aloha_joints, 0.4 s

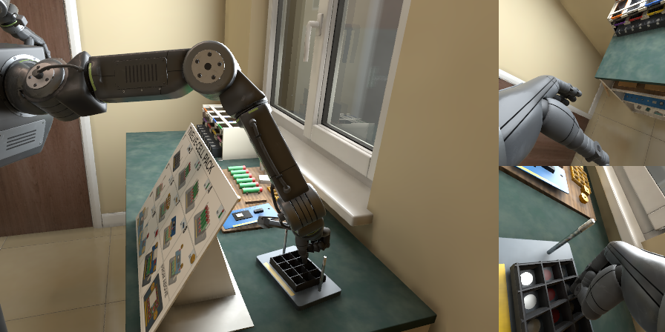R joints 140 70 111 73 -98 -53 -142, 173 -719 27, -2 -13 -99, 99 -10 0, 0, tips 18 36 68, 16 31 101, 5 36 62, -8 34 56, -19 32 50. L joints -12 129 32 126 98 -57 60, 445 231 348, 0 0 -100, -100 0 0, 81, tips 13 10 103, 18 -89 104, 3 -90 105, -11 -90 102, -24 -88 86. Torso joints 703. Base. Camera -478 -746 500, 90 24 -38, 28 -96 6
[-0.203, 2.251, 0.551, 2.199, 1.713, -0.996, 1.040, 1.00, 0.013, 0.010, 0.103, 0.018, -0.089, 0.104, 0.003, -0.090, 0.105, -0.011, -0.090, 0.102, -0.024, -0.088, 0.086, 2.446, 1.221, 1.945, 1.271, -1.707, -0.924, -2.477, 0.00, 0.018, 0.036, 0.068, 0.016, 0.031, 0.101, 0.005, 0.036, 0.062, -0.008, 0.034, 0.056, -0.019, 0.032, 0.050, 0.703, 0.000, 0.000, 0.000]

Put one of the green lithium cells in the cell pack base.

[-0.209, 2.259, 0.555, 2.196, 1.716, -0.994, 1.043, 1.00, 0.013, 0.010, 0.103, 0.018, -0.089, 0.104, 0.003, -0.090, 0.105, -0.011, -0.090, 0.102, -0.024, -0.088, 0.086, 2.420, 1.246, 2.007, 1.193, -1.760, -0.898, -2.411, 0.00, 0.018, 0.036, 0.068, 0.014, 0.041, 0.105, 0.005, 0.036, 0.062, -0.009, 0.034, 0.056, -0.019, 0.032, 0.050, 0.703, 0.000, 0.000, 0.000]
